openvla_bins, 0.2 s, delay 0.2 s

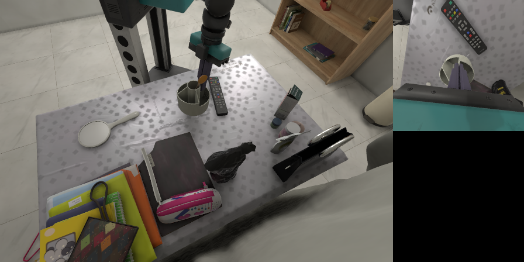R 17 -164 673, -16 63 76, 72 60 -34, 2. Camera 608, 3 -52 -85

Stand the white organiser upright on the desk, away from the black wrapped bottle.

127 135 141 128 128 129 1
